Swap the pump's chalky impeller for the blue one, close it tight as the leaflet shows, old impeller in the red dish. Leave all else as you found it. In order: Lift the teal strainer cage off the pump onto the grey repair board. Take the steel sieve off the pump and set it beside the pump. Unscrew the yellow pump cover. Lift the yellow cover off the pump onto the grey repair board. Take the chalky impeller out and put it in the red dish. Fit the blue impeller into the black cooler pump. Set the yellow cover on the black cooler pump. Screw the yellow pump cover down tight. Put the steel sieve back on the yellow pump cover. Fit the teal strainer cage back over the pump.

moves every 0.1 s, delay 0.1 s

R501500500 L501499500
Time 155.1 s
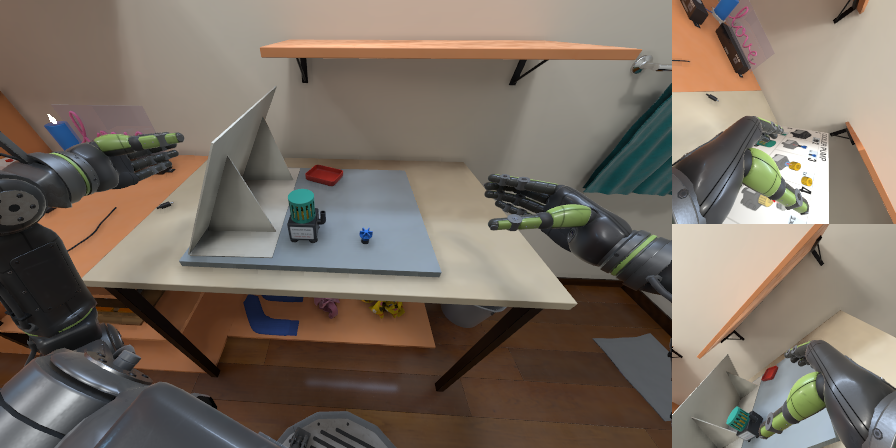C541 R563549323410513542542495591096t515488623i521606624m504606625r487607622l472604602e610606236 L427537351572501570567472431096t515512623i521394624m504394625r487393622l472396602e397603284 E521541

R501498500 L501498500
R501494500e500494500 L501493500e500494500
R501488500e500488499 L501488499e500488500
R501483499e500483499 L501482499e501483499
R500479499e500480500 L501478500e500479500
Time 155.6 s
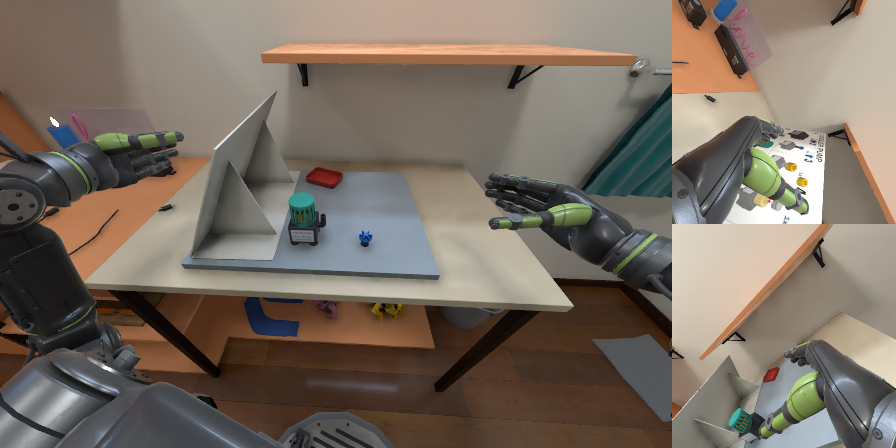C541 R563549323410514542542495591096t515488623i521606624m504606625r487607622l472604602e610607236 L427536351572501570567472431096t515512623i521394624m504394625r487393622l472396602e397604284 E521541

R500474500e501476503 L501474500e498475502
R501473500e502476504 L500473500e497474503
R501476500e501478502 L500476499e498477501
R501479499e500480500 L501478499e500480500
R501481499e499481498 L501480499e501482499
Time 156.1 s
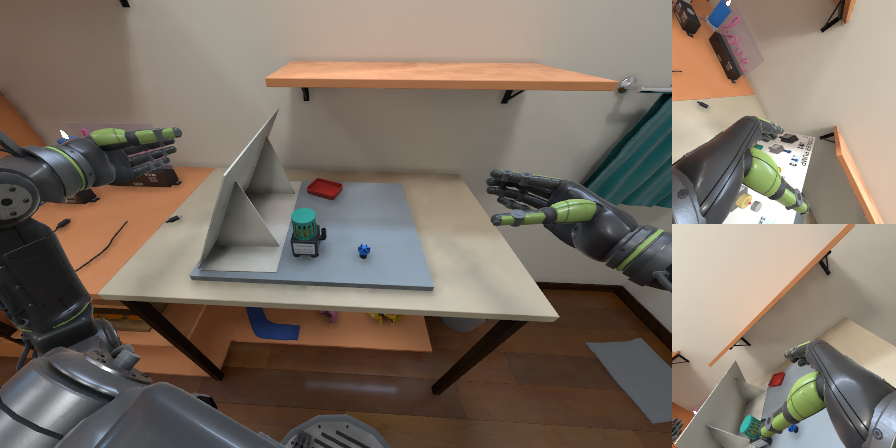C541 R563547323410514542542496591096t515488623i521606624m504606625r487607622l472604602e611606237 L426535351572501570567472431096t515512623i521394624m504394625r487393622l472396602e396602284 E521541

R501480499e500480499 L501480500e501481499
R500479500e500479500 L501479500e500480500
R500480500e500480500 L501479499e501480500
R501480499e499480499 L500479499e501480500
R501479499e500480500 L500478499e500480500
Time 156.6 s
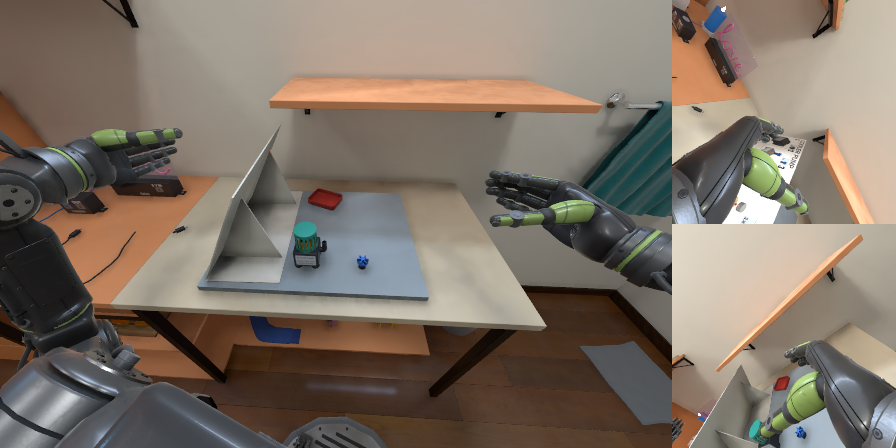C541 R563548323410514542542496591096t515488623i521606624m504606625r487607622l472604602e610606237 L427535351572501570567472431096t515512623i521394624m504394625r487393622l472396602e396603284 E521541

R501478499e500480501 L501478499e500480500
R501479499e500480500 L501479499e500480500
R501479499e500480500 L501479499e500480500
R500480499e500480500 L501479499e500480500
R500480499e500480500 L501479499e500480500
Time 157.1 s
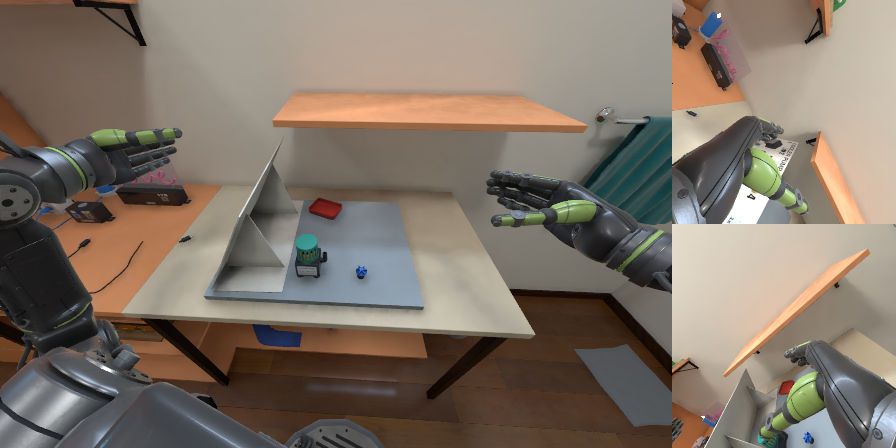C541 R563548323410514542542495591096t515488623i521606624m504606625r487607622l472604602e610606237 L427535351572501570567472431096t515512623i521394624m504394625r487393622l472396602e396602284 E521541

R501480499e500481499 L500480499e501481499
R501482499e499482498 L500482499e502483498
R501486499e498484496 L501486499e504487496
R500492499e498490497 L501491499e503492497
hold
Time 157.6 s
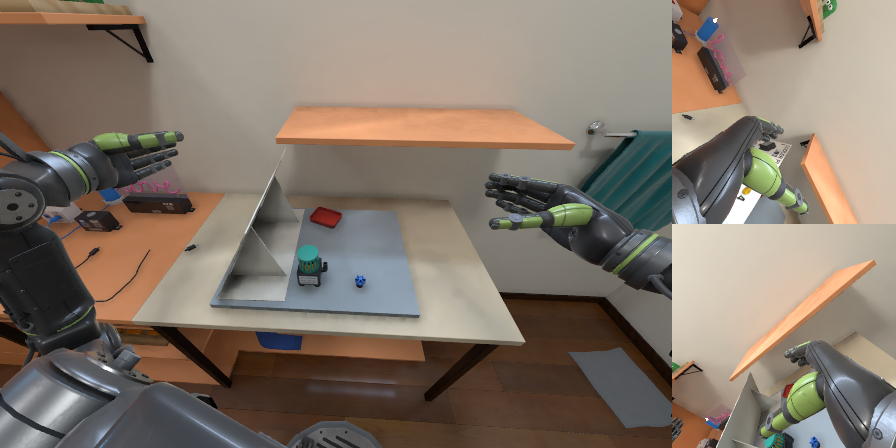C541 R563549323410514542542495591096t515488623i521606624m504606625r487607622l472604602e610607236 L427537351572501570567472431096t515512623i521394624m504394625r487393622l472396602e397604283 E521541

R500499499
hold
hold
hold
B500500501
B500498506
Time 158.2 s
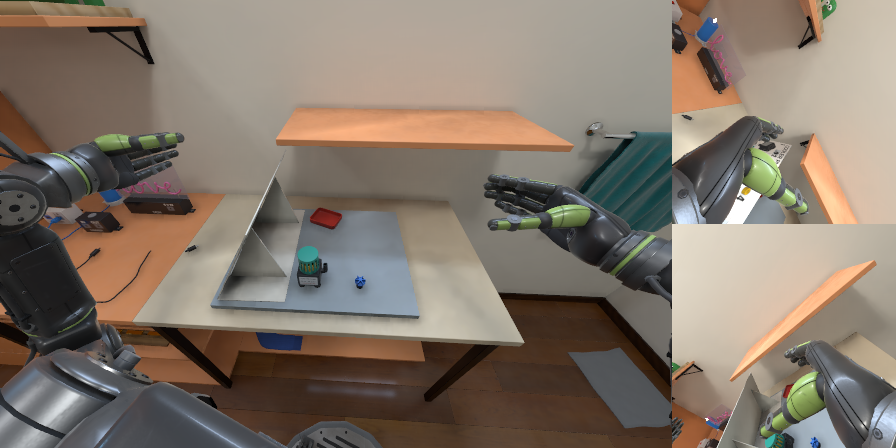C541 R563550323410514542542495591096t515488623i521606624m504606625r487607622l472604602e610606236 L427537351572501570567472431096t515512623i521394624m504394625r487393622l472396602e397603283 E521541

B500496515
B499494524
B499492532
B499490540
B499488548
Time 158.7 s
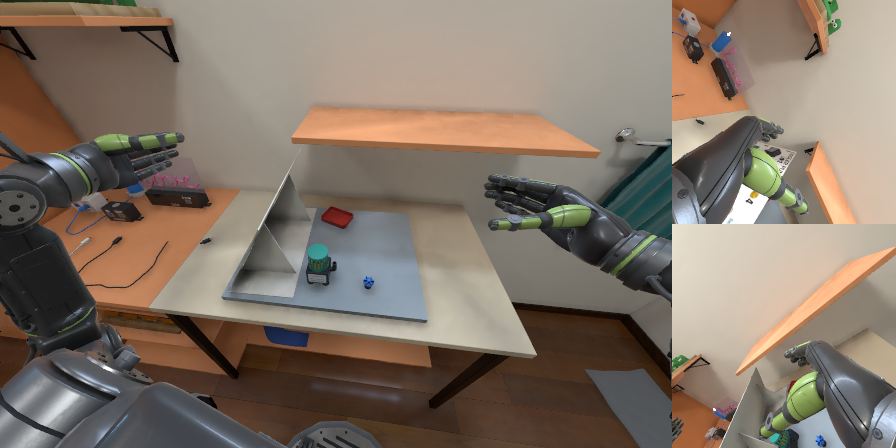C541 R563550323410514542542495591096t515488623i521606624m504606625r487607622l472604602e610606234 L427537351572501570567472431096t515512623i521394624m504394625r487393622l472396602e398603285 E521541

B499487555
B499485561
B498483566
B498482571
B499481575
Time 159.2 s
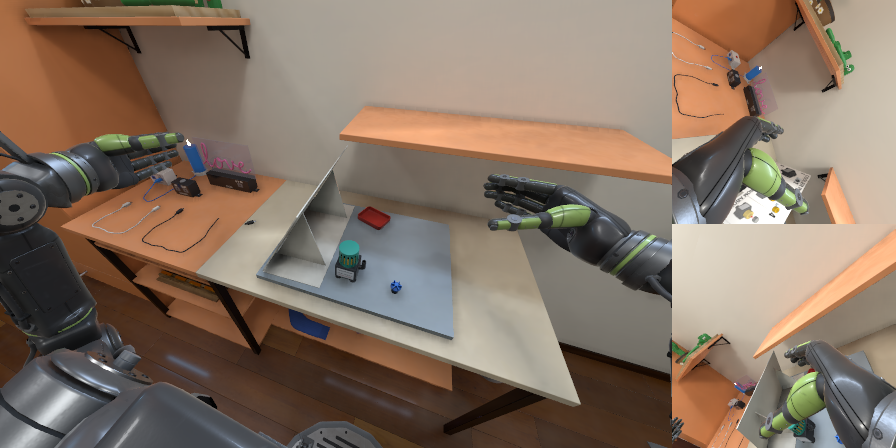C542 R563550323410514542542496591096t515488623i521606624m504606625r487607622l472604602e609606233 L427537351572501570567472431096t515512623i521394624m504394625r487393622l472396602e398603286 E521541

B499481579
B499480580
B499480581
B499479582
B498480582
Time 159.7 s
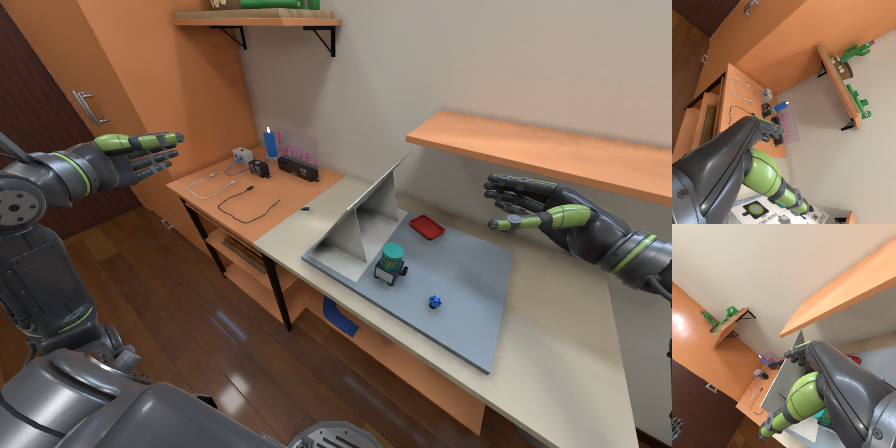C541 R563550323410514542542495591096t515488623i521606624m504606625r487607622l472604602e609606233 L426537351572501570567472431096t515512623i521394624m504394625r487393622l472396602e398603287 E521541

B498480580
B499481577
R501499499 B499482573
B499483569
B499484564
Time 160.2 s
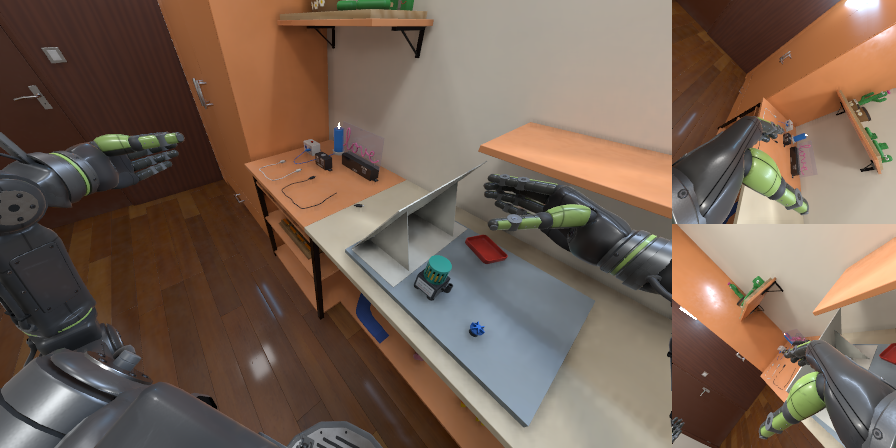C541 R563550323410514542542495591096t515488623i521606624m504606625r487607622l472604602e609606233 L426537351572501570567472431096t515512623i521394624m504394625r487393622l472396602e398603286 E521541

B499485559
B499487552
B499489545
B499491537
B499493528
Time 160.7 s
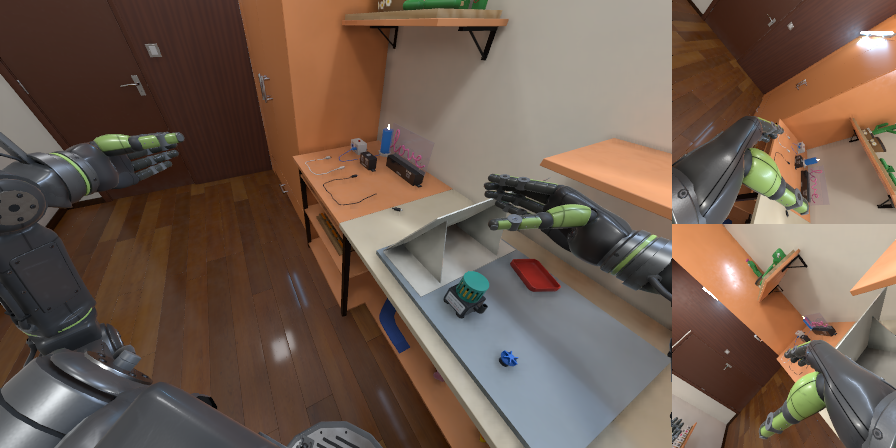C541 R563550323410513542542495591096t515488623i521606624m504606625r487607622l472604602e609606234 L426537351572501570567472431096t515512623i521394624m504394625r487393622l472396602e398603285 E521541

B499495520
B499497511
hold
hold
hold
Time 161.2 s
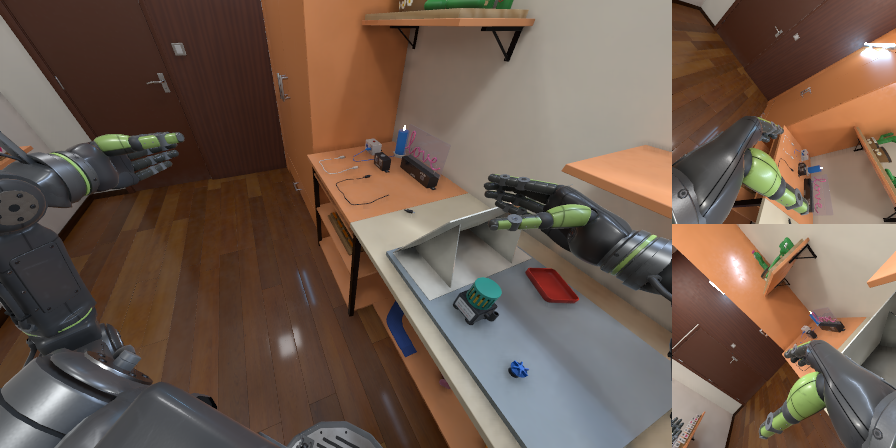C541 R563550323410513542542495591096t515488623i521606624m504606625r487607622l472604602e610606236 L426537351572501570567472431096t515512623i521394624m504394625r487393622l472396602e397603283 E521541

hold
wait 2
E495500
E475500
E443501
E410501
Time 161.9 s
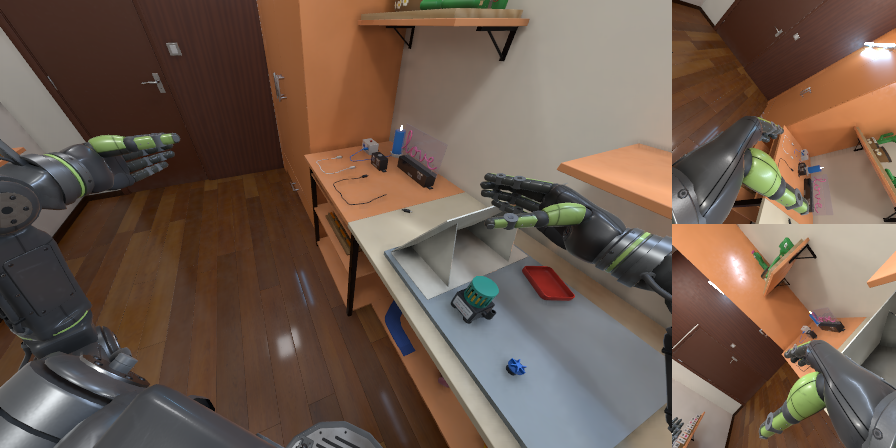C541 R560550325409514540539495592096t515488623i521606624m504606625r487607622l472604602e610606239 L423537349570501572569472433096t515512623i521394624m504394625r487393622l472396602e396603280 E520541

E385502
E375502
E382502
E405501
E440501
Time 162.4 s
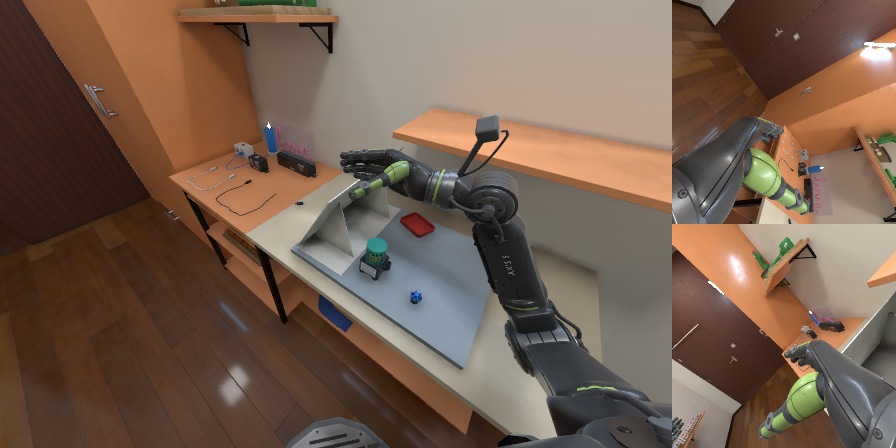C542 R500549342402514485484495599096t515488623i521606624m504606625r487607622l472604602e588606296 L371537289520501598594472481096t515512623i521394624m504394625r487393622l472396602e385603216 E487542

hold
hold
hold
hold
hold
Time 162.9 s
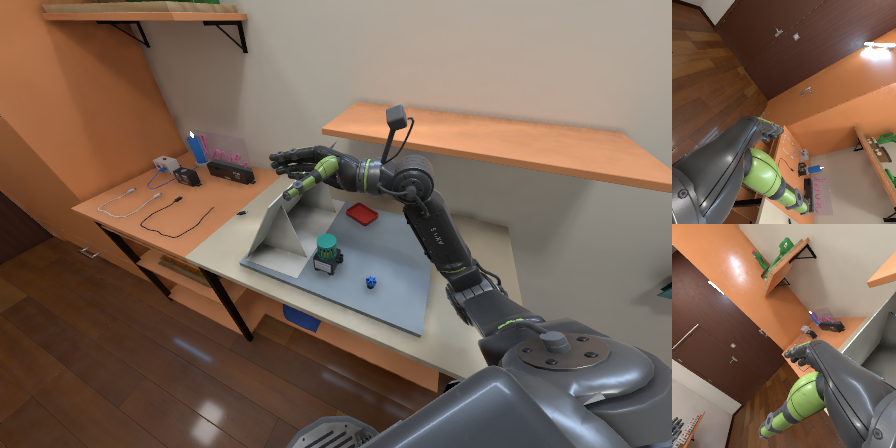C542 R477549339407514465464495593096t515488623i521606624m504606625r487607622l472604602e572606312 L362537261500501600596472501096t515512623i521394624m504394625r487393622l472396602e391603192 E475542

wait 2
Lr500501500
Li501500500m501500500r500518501l500505503
Li502500500r501547490l503533506
Li502500500m502500500r502562461l507560489
Lr502543450l507556460
Lr501516458l502528455
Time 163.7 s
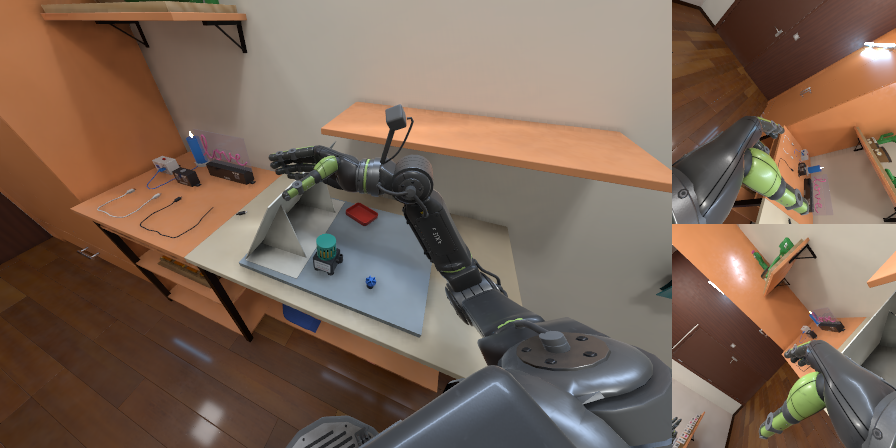C542 R477549339407514465464495593096t515488623i521606624m504606625r487607622l472604602e572606312 L362537261500501600596472501096t515512623i523395624m506394625r489453597l477446601e391603192 E475542

Lr501502481
Ll501500492
Lr500500498l501500498
Rr500499500 Lr500500499l501500498
Ri501500500m501500500r500482501l500495503
Ri502500500r501452490l503467506 Ll500500498
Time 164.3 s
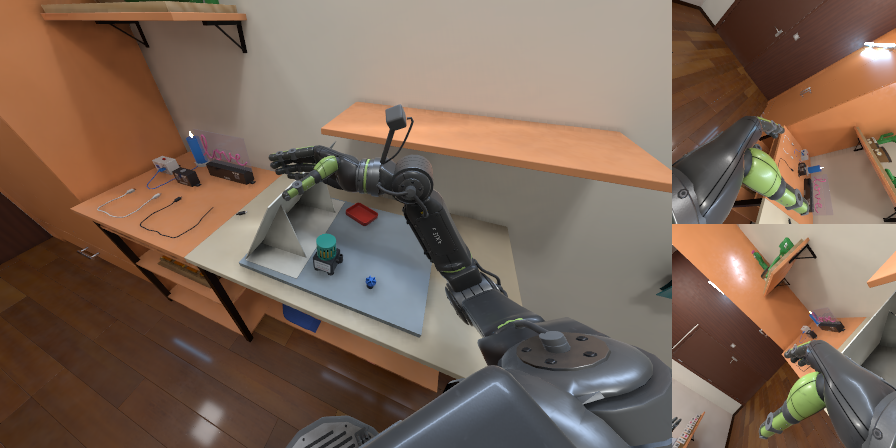C542 R477549339407514465464495593096t515488623i521606624m504606625r487606622l472604602e572606312 L362537261500501600596472501096t515512623i523394624m506394625r490460567l479461562e391603192 E475542

Ri502500500m502500500r502438461l507440489
Rr502457450l507444460
Rl502472455
Rr501498481
Rl501500492
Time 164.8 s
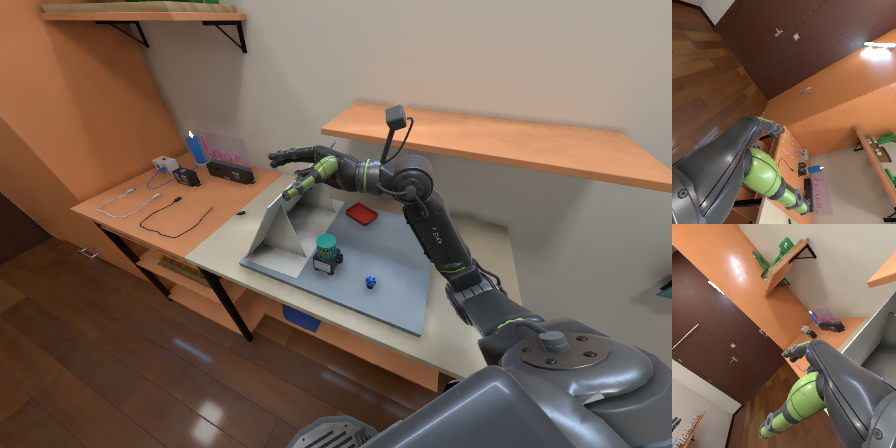C542 R477549339407514465464495593096t515488623i523606624m506606625r490540575l479538571e572606312 L362537261500501600596472501096t515512623i523394624m506394625r490460566l479461560e391603192 E475542

R501499500499500501500t500504501i500494501m500495500r500500495l501500496 L502499501t500497501i500502501m500503500
R497498501492498506500i500493501 L506503509498503502500t500493502i500506502r500500499l500500499
R493496503482495513500t500505501m500495500 L512507520497506504500t500498501i500502501r500500499
R490495506473493520500t500505501m500499500l500500499 L516511529496508506500r500499500
R489496508467492525500t500516502i500494501m500493500r500501498l500500498 L518514533494509507500r500500501
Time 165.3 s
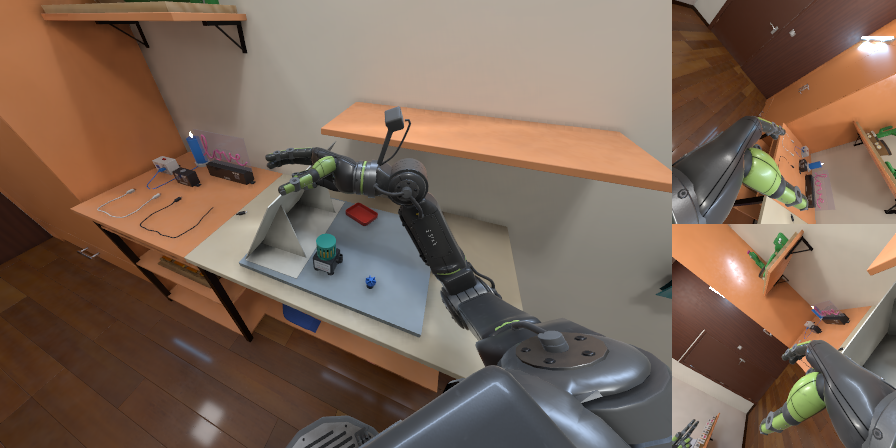C542 R475548340408500460460504592093t515492624i523599625m506601625r490540566l479539560e569609311 L364538265504504600597475497095t515508624i523398626m506397625r490460566l478461559e391603193 E475542

R490497508465491527500t500504501i500498500m500498500r500501500l500500499e463528474 L520516536494510507500
R492497507464491527500t500512501i500494501m500493500r500500498l500500498e462526471 L522516538494510508500
R495498507463490526500t500493499i501503500m500501500r500500501l500500501e467521471 L525517538494511508500
R499499508463490526500e487513478 L527518537495511507500
R503500510463489526500i500504499e502508486 L528519535495510507500
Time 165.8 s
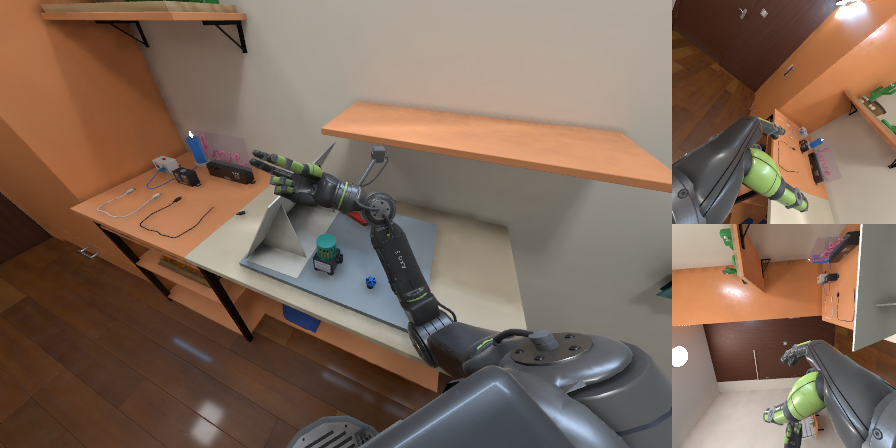C542 R471544345432434469436534569076t515504626i523594626m506595625r490540565l478539559e551622297 L376548285521517596597487481096t515510624i523398625m506397625r490460566l478461559e390602193 E475542

R506501513463488527500t500497499e504506490 L530520534496509506500
R508503516464488527500e491508485 L532521532497508505500
R509505518464487526500e478509478 L532522530497508505500
R511507518465486527500e473509475 L533523528497508504500
R513508517466486528500 L534524527498507503500
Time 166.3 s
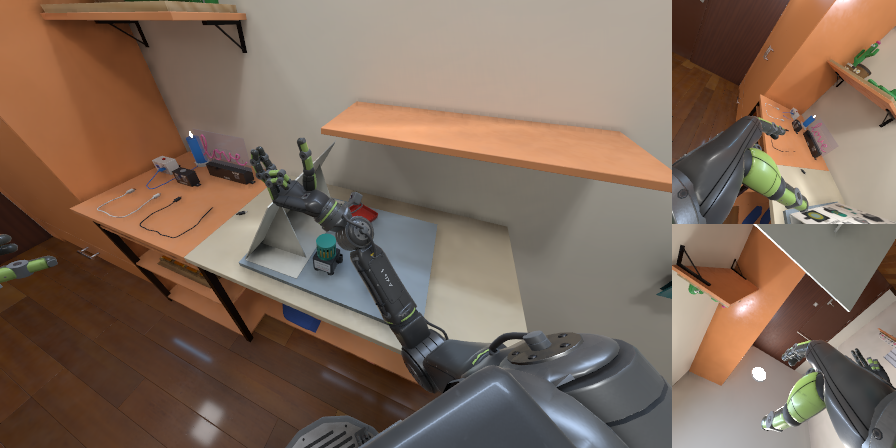C542 R475545355476405518408528526088t515496624i523598625m506598625r490541566l478539560e547626289 L392561303534527590594495465096t515510624i523398625m506397625r490460566l478461559e388602199 E475542

R515510517467485529500 L536525525498507502500
R516511517468485530500 L537525523498506502500
R515513517468485530500 L537526521499505501500
R514514515469484530500 L538527520499504499500
R514515514470483531500 L539527517499503497500
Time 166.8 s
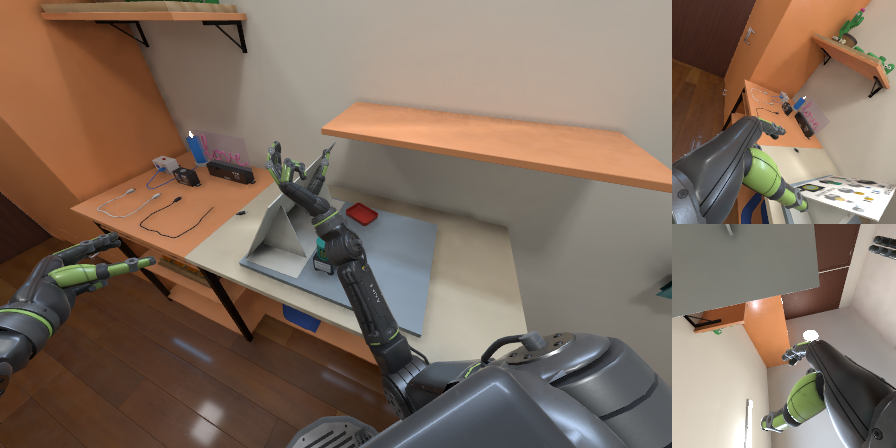C542 R483552367510431572402479493088t515495624i523598625m506598625r490541566l478539560e536629278 L411576317544532584589497455096t515510624i523398625m506397625r490460566l478461559e395611211 E475542

R513515513471484532500 L539527515500502497500
R511516511471484533500 L540528513500502496500e532521507
R510516509471484533500e502501498 L541528512500501495500e534520505
R508516507471484533500e514501507 L541528511501500495500
R508516506471485533500e517501510 L541528511501500495500
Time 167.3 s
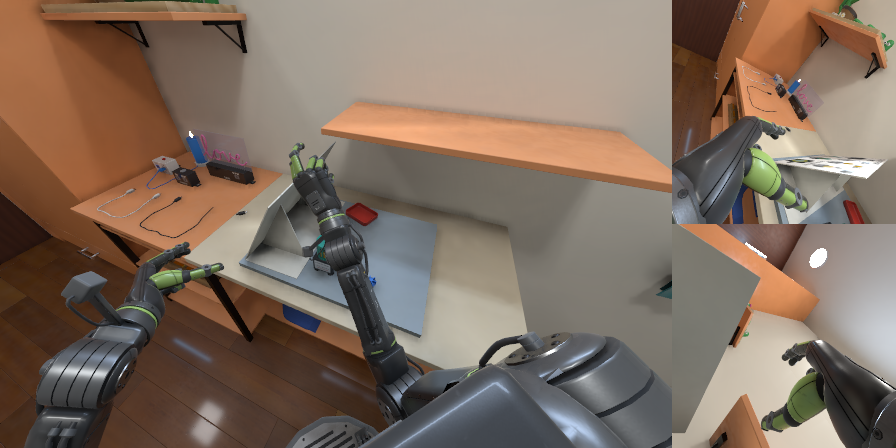C542 R489564375507488599436424495088t515495624i523598625m506598625r490541566l478539560e534629274 L432592326549529582587491451096t515510624i523398625m506397625r490460566l478461559e413623217 E475542

R506517504471485533500e511500507 L541528510500499495500
R504518502470486533500e513499508 L541528510500499495500e537511500
R503519499468488532500e522498514 L541527510500499496500e521505503
R502521496466490530500e532495521 L541527511e508501509
R503526492464493528500e534493522 L540526512499500501500e507500513
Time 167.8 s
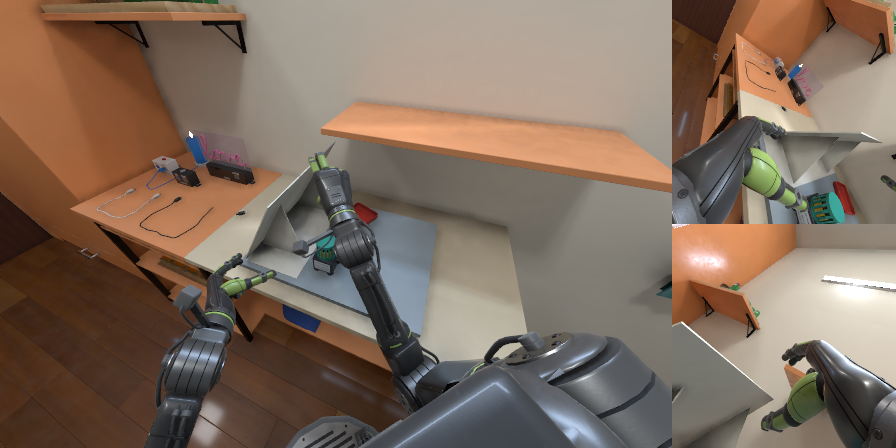C542 R490576377472537588488407535088t515495624i523598625m506598625r490541566l478539560e543629280 L454607332551524583586484452096t515510624i523398625m506397625r490460566l478461559e431630217 E475542

R506530489462497526500e524495514 L539526513498501504500e515502514
R510533486460502523500e512497507 L537525513497503507500
R514535483460505520500e505498504 L534524513497504509500
R517534480462509515500e502499502 L529521512497504510500
R520533479465512510500e501499502 L525518512497504510500
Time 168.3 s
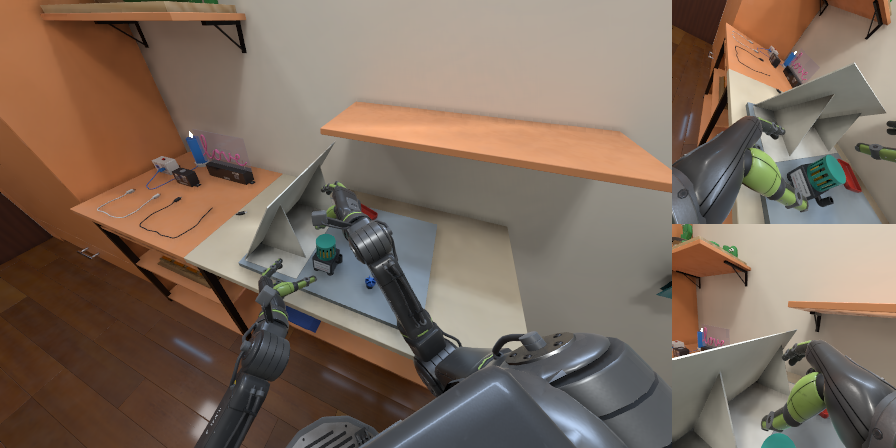C542 R493594369444567549522456587088t515495624i523598625m506598625r490541566l478539560e554627286 L475622339551531580586490449096t515510624i523398625m506397625r490460566l478461559e439631225 E475542

R517526483473511506500e504498504 L519513510497503509500
R513518488481508503500e502499503 L514511507497503508500
R507509493490504501500e499499502 L507505503
L502501500
hold
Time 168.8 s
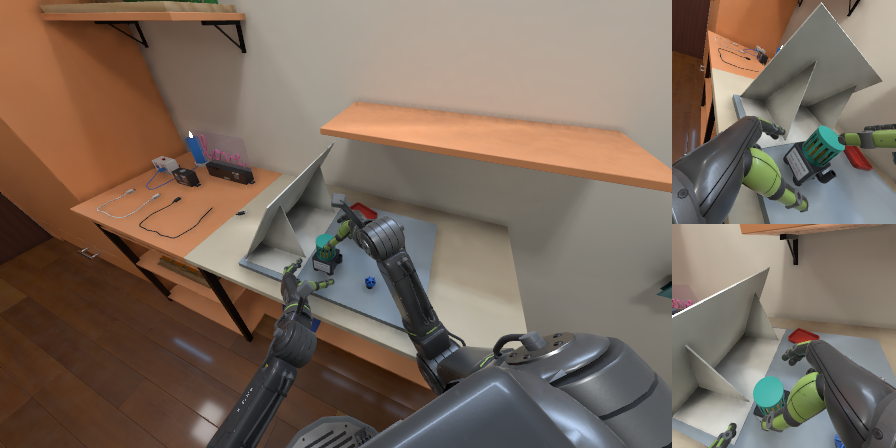C542 R500607361441576526540500592088t515495624i523598625m506598625r490541566l478539560e555627286 L485630344550543576583500445096t515510624i523398625m506397625r490460566l478461559e443630231 E475542

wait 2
R500499499500500500500
hold
L499498498
hold
L499498498
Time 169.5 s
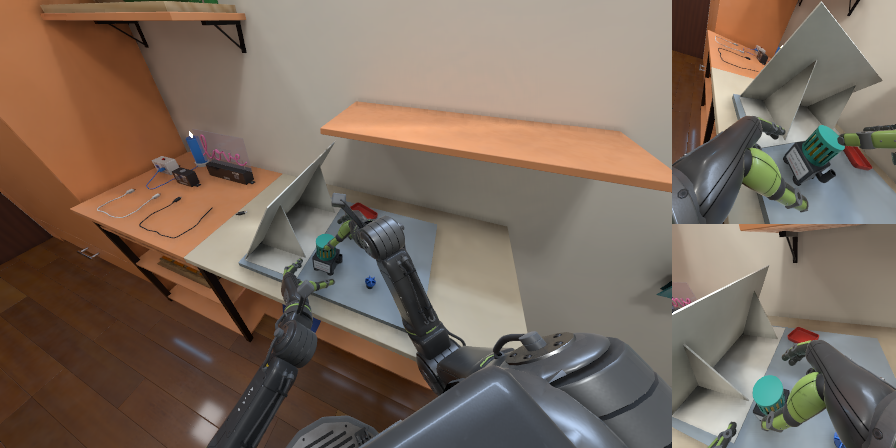C542 R500607361441576526540500592088t515495624i523598625m506598625r490541566l478539560e555627286 L485630344550542575583500445096t515510624i523398625m506397625r490460566l478461559e444630231 E475542

hold
hold
R497502500t500505500i500495500m500495500 L501502503
R495506501 L503505508
R493510502t500505500i500495500m500495500 L505506513e502496514
R492513502t500505500i500497500 L507508516e497493520
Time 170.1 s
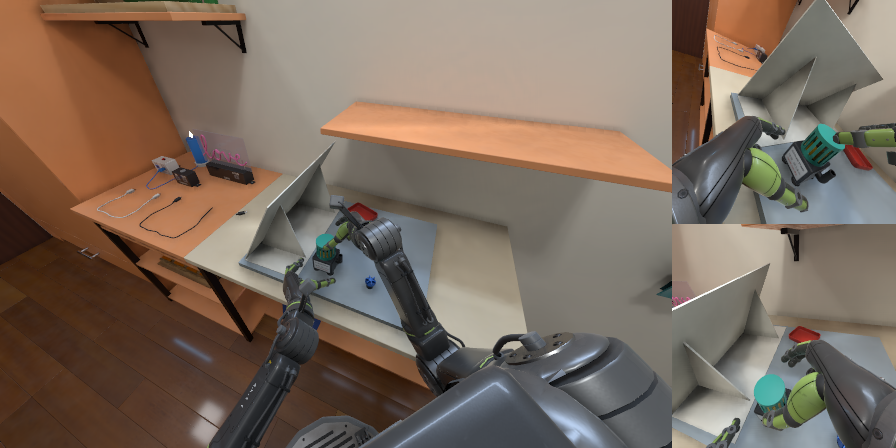C542 R499609362441576526540500592079t515500624i523593625m506594625r490541566l478539560e555627286 L486631347550542575583500445096t515510624i523398625m506397625r490460566l478461559e445629233 E475542

R491514502t500518501i500491501m500491500r500500498l501500498 L508509519e496491524
R491514502t500507501i500496501m500496500r500499500l501500499 L508508520e498490525
R492512502t500496500i500502500m500501500r500500501l501500500e502501497 L508506517e497490524
R493510501r500500501l500500501e505500500 L507504513e496490521
R496507501t500493499e504500501 L504502509e497492516
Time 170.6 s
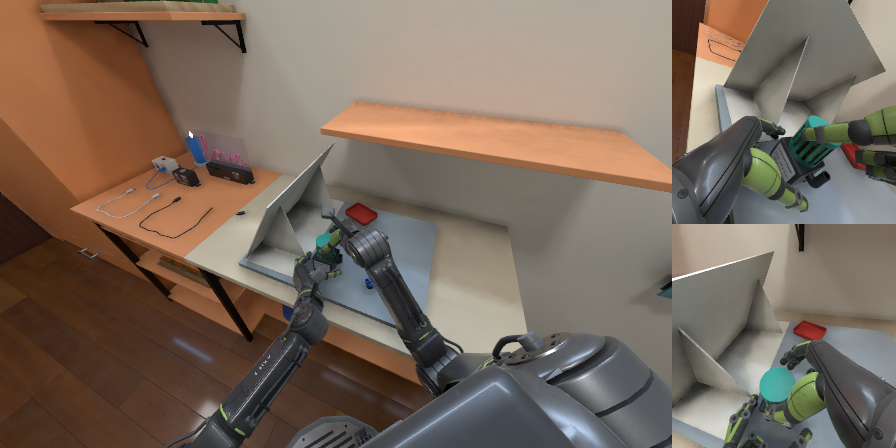C542 R495617363441576526540500592068t515507625i523590626m506590625r490540566l479539559e554628283 L490636357550542576583500445096t515510624i523398625m506397625r490460566l478461559e443625245 E475542

R497504500 L503501506e498494511
R498501499 Le499496506
L500499500
hold
hold
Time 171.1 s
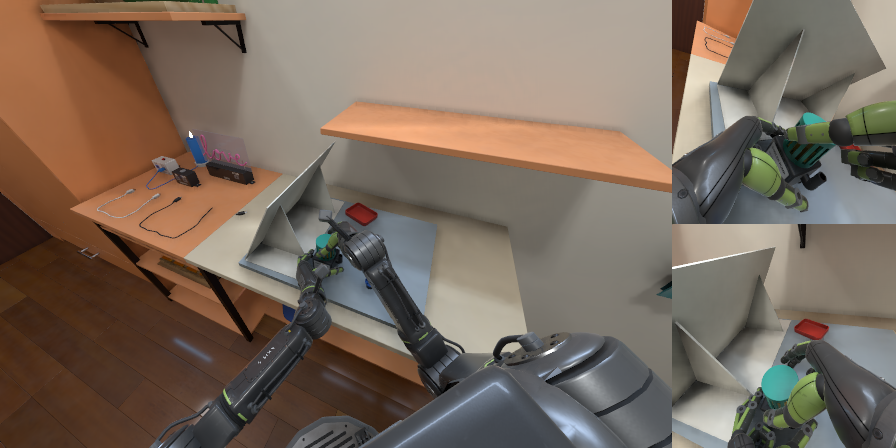C542 R494619364441576526540500592074t515502624i523592626m506591625r490540566l479539560e555628283 L491637359550542575583500445096t515510624i523398625m506397625r490460566l478461559e442622250 E475542

L499499499501500500500
hold
R499498498
R499497498
hold
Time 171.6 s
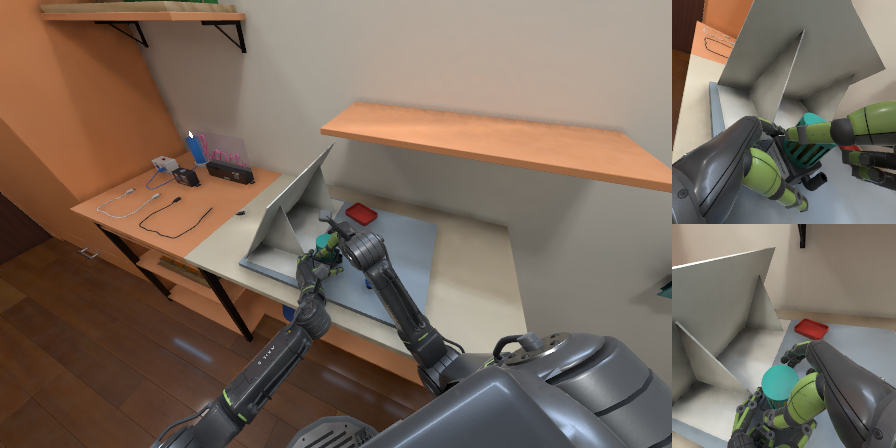C542 R494619364441576526540500592074t515502624i523592626m506591625r490540566l479539560e555628283 L491637360550542576583500445096t515510624i523398625m506397625r490460566l478461559e442622249 E475542

hold
hold
Rt500512500i500489500m500488500 Lt500486501i500510500m500512500
hold
Rt500511500i500490500m500488500 Lt500489500i501509499m500512500
Rt500510500i500489500m500495500 Lt500492499i501509499m500512500
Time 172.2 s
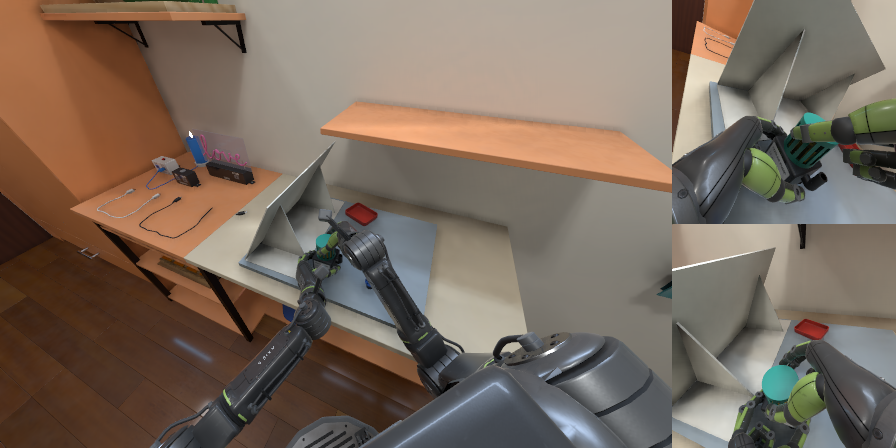C542 R494619364441576526540500592055t515512625i523582626m506582626r490540566l479539560e555628283 L491637359550542576583500445074t515497625i523408626m506407625r490460566l478461559e442622249 E475542

Rt500506500i500497500m500496499 Lt500490500i500511500m500512500
Rt501524495i499490498m500488496r500500498l500500498 Lt500488500i500502500m501500500
Rt503541488i498481496m500480494r500500497l501500497 L501498498500500500500t500492500i499504500m500503499r500500499
Rt504545485i498478495m500477493r500500497 Lt501474497i499513500m500513498r500500497l501499498
Rt504546484i498475495m499474492r500500497l501501497 Lt503459490i498524498m499523495
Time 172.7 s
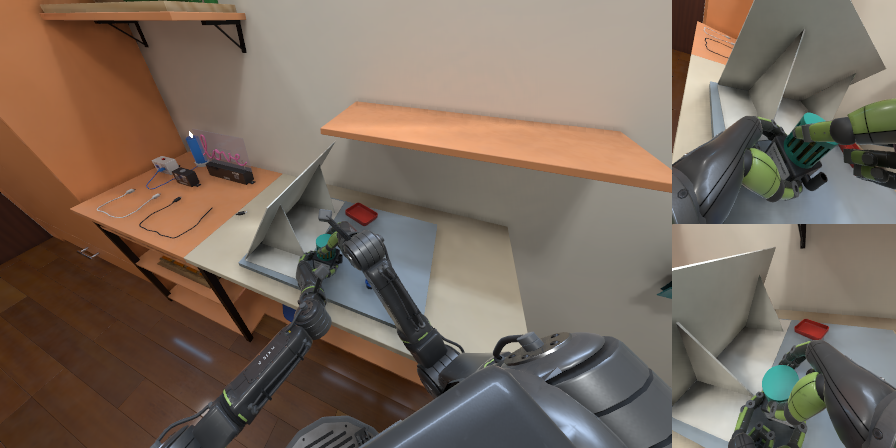C542 R494619363441576526540500592050t515515624i523580625m506580625r490540564l479539557e555628283 L491637359550542576584500445063t515490625i524412625m506413625r490460566l478461559e442622249 E475542

Ri498475494r500500497 Lt504454487i498527497m499525494r500500497l501499497
Rr500500497l500500498 Lt504454486m499525493r500500497
Rt504546483r500500497l500500498 Li499527496r500500497l500500498
Lr500500497l500500498
Rr500501497l500501498 Lt504454486r500500497l500500498
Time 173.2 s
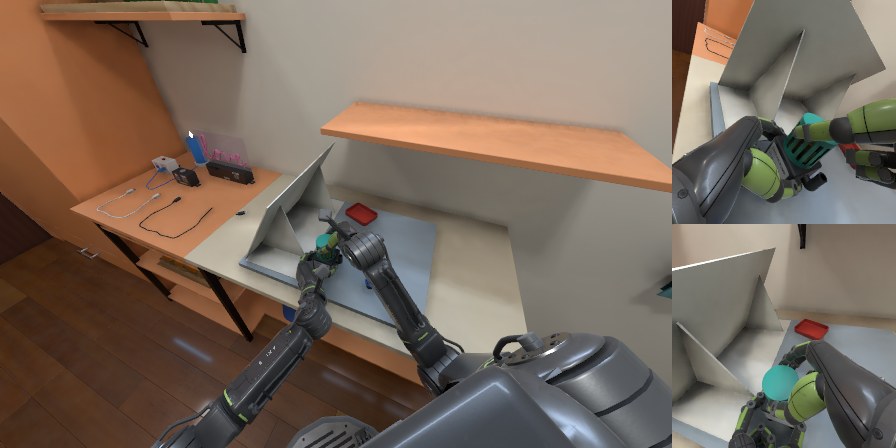C542 R494619364441576526540500592050t516515625i523579625m505580625r490540559l479540554e555628283 L491637359550542576584500445060t515489625i524413625m506414625r490460561l479460555e442622249 E475542

hold
R500496498 Lr500499497l500499498
R500492498t503546483r500501499l500501499
R499488499
R499485499 Lm500525494r500499499l500499499
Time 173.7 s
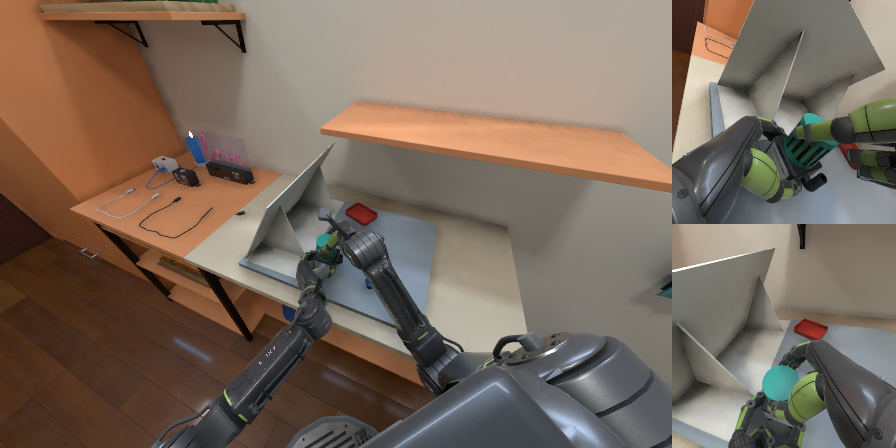C542 R494618363441577525540500592050t515515625i523579625m505580625r490541557l478541552e555628283 L491637359550542576584500445060t515489625i524413625m506414625r490459557l478459552e442622249 E475542

R499481498t505546483r499501499
R500483498
R501476498 Lr499499499l500500499
R502465495
R509463485500496500500
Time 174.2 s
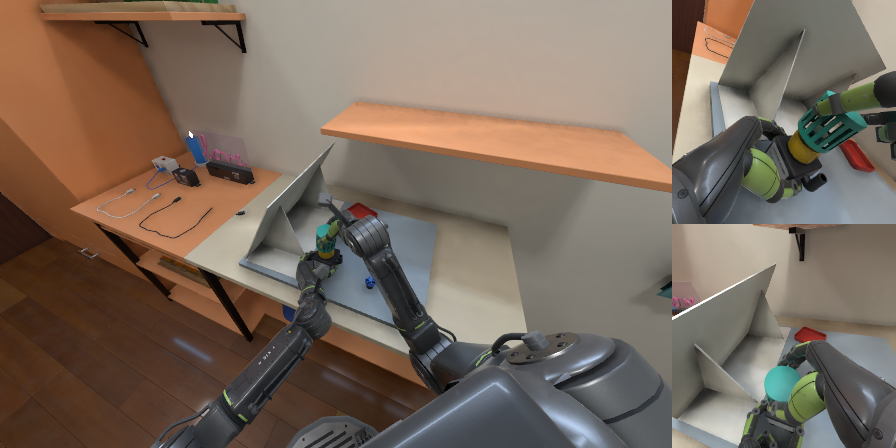C542 R494607363441576526540500592049t514515624i524578625m505580625r490542556l478541551e552626288 L491637359550542576584500445060t515489625i524413625m507414625r490458556l478458551e442622249 E475542

R519471470500490500500
R527486459500485500500e530503490
R529504455500482500500
R524524462500485499500
R514542475
